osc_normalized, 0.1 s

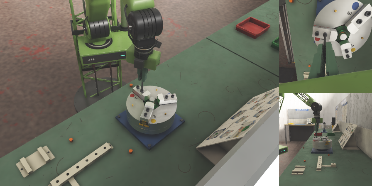R 734 95 196, -1 0 -100, 63 78 -1, 5. Base. Camera 1393 -103 838, -67 19 -72, 25 97 2

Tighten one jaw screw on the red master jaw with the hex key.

[0.000, 0.001, -0.015, 0.000, 0.000, 0.000, 1.00, 0.000, 0.000, 0.000]
